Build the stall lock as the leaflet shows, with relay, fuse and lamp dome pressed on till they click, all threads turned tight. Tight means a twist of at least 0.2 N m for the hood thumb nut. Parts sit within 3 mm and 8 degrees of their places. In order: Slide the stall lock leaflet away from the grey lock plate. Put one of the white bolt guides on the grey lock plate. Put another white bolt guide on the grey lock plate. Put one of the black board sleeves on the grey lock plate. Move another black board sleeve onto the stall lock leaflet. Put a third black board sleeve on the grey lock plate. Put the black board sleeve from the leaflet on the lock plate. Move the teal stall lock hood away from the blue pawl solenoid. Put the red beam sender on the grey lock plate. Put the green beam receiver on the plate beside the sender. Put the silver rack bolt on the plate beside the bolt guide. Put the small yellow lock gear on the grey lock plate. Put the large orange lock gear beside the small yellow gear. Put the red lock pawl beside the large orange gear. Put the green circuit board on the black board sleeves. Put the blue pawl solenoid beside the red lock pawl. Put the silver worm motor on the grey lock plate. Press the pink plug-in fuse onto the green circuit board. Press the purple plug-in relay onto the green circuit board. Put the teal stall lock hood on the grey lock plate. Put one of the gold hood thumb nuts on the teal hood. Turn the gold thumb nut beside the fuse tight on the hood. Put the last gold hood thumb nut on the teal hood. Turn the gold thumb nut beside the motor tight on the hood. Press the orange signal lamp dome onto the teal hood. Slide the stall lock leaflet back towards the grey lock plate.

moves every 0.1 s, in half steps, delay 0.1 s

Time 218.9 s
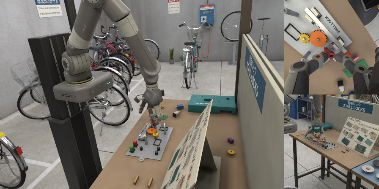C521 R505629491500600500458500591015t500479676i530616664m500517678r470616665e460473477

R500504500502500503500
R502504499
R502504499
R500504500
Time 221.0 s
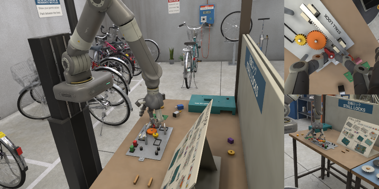C521 R505634491498600501458498591016t500479676i530616664m500518678r470617664e464477475

Rt500496500m500503500r500498502
Rt500496500m500503500r500497502
Rt500498500i500502498m500503500r500502498
Ri500506496r500507494
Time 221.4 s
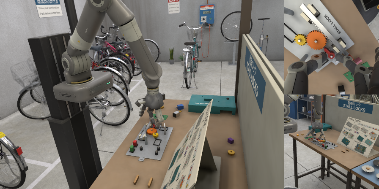C521 R505634491498600501458498591023t500475676i530616664m500521678r470613666e464477475

Ri500507494m500502500r500509493
Ri500506495r500507494
R500498500i500504496
R500492500i500503498r500502498
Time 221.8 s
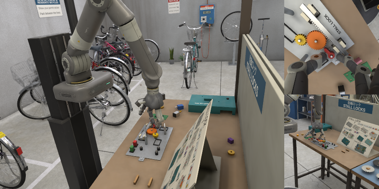C521 R505634491498600501458498591025t500475676i530622659m500523678r470622659e464477475

R500484500r500504496
R504474509
R512472526499500498500
R526484559496498498500r500503497
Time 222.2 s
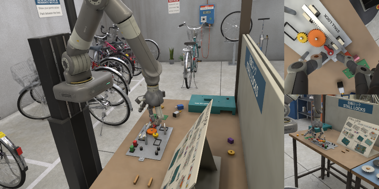C521 R506630492499600501458498591025t500475676i530625657m500523678r470621660e462475476

R543496592493494497500
R549502602493494497500
R543506592495494496500r500503497
R529514563495496496500
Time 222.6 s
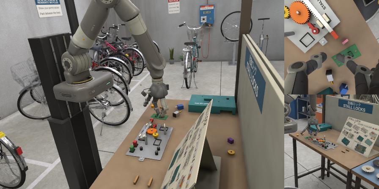C521 R515629511501600497455503589025t500475676i530625657m500523678r470620661e469474488

R517520537
R506516517r500503497
R502504503502498499500
Rr500503497
